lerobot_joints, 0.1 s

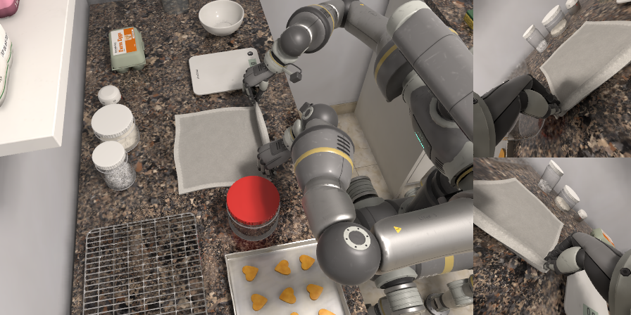R joints 39 75 -3 138 58 -84 50, 541 -304 52, 0 0 -100, 100 -6 0, 0, tips 14 35 105, 18 46 107, 3 43 105, -10 38 103, -23 40 92. L joints 128 13 -98 120 61 -89 106, 550 -75 52, 0 0 -100, -100 6 0, 0, tips 13 -33 105, 18 -44 106, 3 -41 105, -10 -38 102, -23 -40 92. Torso joints 156. Camera 688 432 871, -6 -56 -83, -98 17 -4
{"right_j1.pos": 38.6, "right_j2.pos": 74.8, "right_j3.pos": -2.9, "right_j4.pos": 138.1, "right_j5.pos": 57.8, "right_j6.pos": -83.7, "right_j7.pos": 50.4, "right_grip.pos": 0, "right_thumb_x.pos": 13.8, "right_thumb_y.pos": 35.2, "right_thumb_z.pos": 105.1, "right_index_x.pos": 18.3, "right_index_y.pos": 46.4, "right_index_z.pos": 106.6, "right_middle_x.pos": 3.4, "right_middle_y.pos": 42.9, "right_middle_z.pos": 104.9, "right_ring_x.pos": -10.5, "right_ring_y.pos": 38.1, "right_ring_z.pos": 102.5, "right_little_x.pos": -22.8, "right_little_y.pos": 39.7, "right_little_z.pos": 92.0, "left_j1.pos": 128.1, "left_j2.pos": 13.3, "left_j3.pos": -98.3, "left_j4.pos": 120.3, "left_j5.pos": 60.8, "left_j6.pos": -88.8, "left_j7.pos": 106.1, "left_grip.pos": 0, "left_thumb_x.pos": 13.3, "left_thumb_y.pos": -32.6, "left_thumb_z.pos": 105.2, "left_index_x.pos": 18.1, "left_index_y.pos": -43.9, "left_index_z.pos": 106.1, "left_middle_x.pos": 2.6, "left_middle_y.pos": -41.5, "left_middle_z.pos": 104.9, "left_ring_x.pos": -10.5, "left_ring_y.pos": -38.2, "left_ring_z.pos": 102.5, "left_little_x.pos": -22.8, "left_little_y.pos": -39.9, "left_little_z.pos": 91.9, "t1.pos": 155.6}

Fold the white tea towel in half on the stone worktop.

{"right_j1.pos": 55.2, "right_j2.pos": 69.1, "right_j3.pos": -11.6, "right_j4.pos": 132.6, "right_j5.pos": 59.8, "right_j6.pos": -91.2, "right_j7.pos": 46.1, "right_grip.pos": 0, "right_thumb_x.pos": 20.6, "right_thumb_y.pos": 80.5, "right_thumb_z.pos": 70.7, "right_index_x.pos": 14.9, "right_index_y.pos": 17.7, "right_index_z.pos": 90.0, "right_middle_x.pos": 4.3, "right_middle_y.pos": 30.3, "right_middle_z.pos": 97.2, "right_ring_x.pos": -10.5, "right_ring_y.pos": 38.9, "right_ring_z.pos": 102.5, "right_little_x.pos": -23.2, "right_little_y.pos": 40.6, "right_little_z.pos": 91.9, "left_j1.pos": 130.2, "left_j2.pos": 14.3, "left_j3.pos": -96.0, "left_j4.pos": 115.5, "left_j5.pos": 64.2, "left_j6.pos": -87.3, "left_j7.pos": 100.0, "left_grip.pos": 0, "left_thumb_x.pos": 20.6, "left_thumb_y.pos": -78.2, "left_thumb_z.pos": 71.7, "left_index_x.pos": 14.6, "left_index_y.pos": -15.0, "left_index_z.pos": 89.0, "left_middle_x.pos": 4.6, "left_middle_y.pos": -29.7, "left_middle_z.pos": 97.7, "left_ring_x.pos": -10.5, "left_ring_y.pos": -38.9, "left_ring_z.pos": 102.4, "left_little_x.pos": -22.8, "left_little_y.pos": -40.6, "left_little_z.pos": 91.8, "t1.pos": 156.6}
